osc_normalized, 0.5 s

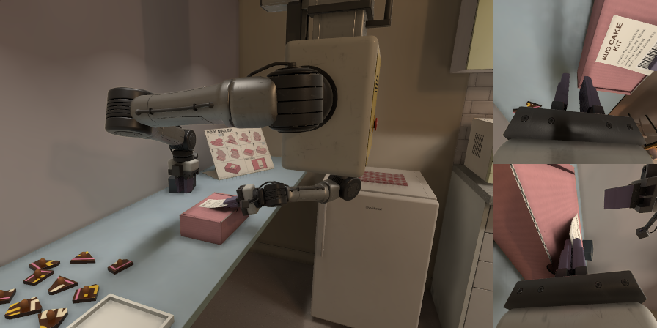R 354 -95 960, 95 17 -26, 25 5 97, 0. L 498 -38 1012, 0 0 -100, -100 -4 0, 20. Base. Camera -111 760 1347, 41 -88 -24, -91 -42 0

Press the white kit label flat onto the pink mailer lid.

[0.000, 0.000, 0.000, 0.000, 0.000, 0.000, 1.00, -0.268, -0.242, -0.171, 0.000, 0.000, 0.000, 0.57, 0.000, 0.000, 0.000]
